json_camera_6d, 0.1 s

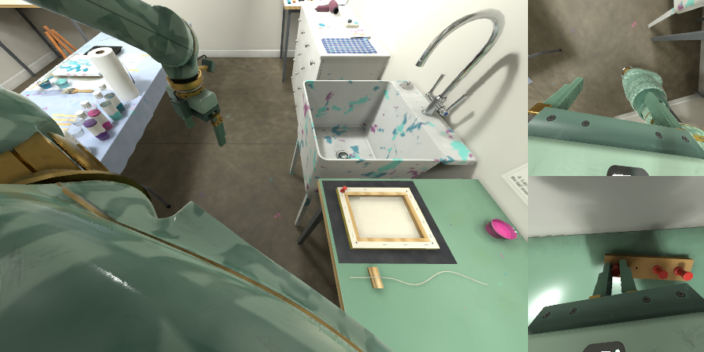R 745 478 321, 18 52 84, 16 82 -54, 15. L -160 -120 479, 0 55 84, 82 48 -31, 110. Base. Head 35 57. Camera 561, 0 -55 -84
{"right": {"position": [0.745, 0.478, 0.321], "rotation": [0.970, -0.235, -0.066, 0.163, 0.824, -0.542], "gripper": 0.015}, "left": {"position": [-0.160, -0.120, 0.479], "rotation": [0.567, -0.690, 0.449, 0.824, 0.475, -0.309], "gripper": 0.110}, "base": [0.000, 0.000, 0.000], "head": [0.603, 0.990]}

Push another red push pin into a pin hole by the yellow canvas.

{"right": {"position": [0.745, 0.472, 0.312], "rotation": [0.969, -0.236, -0.067, 0.163, 0.824, -0.543], "gripper": 0.000}, "left": {"position": [-0.160, -0.121, 0.479], "rotation": [0.567, -0.690, 0.449, 0.824, 0.475, -0.309], "gripper": 0.110}, "base": [0.000, 0.000, 0.000], "head": [0.603, 0.990]}
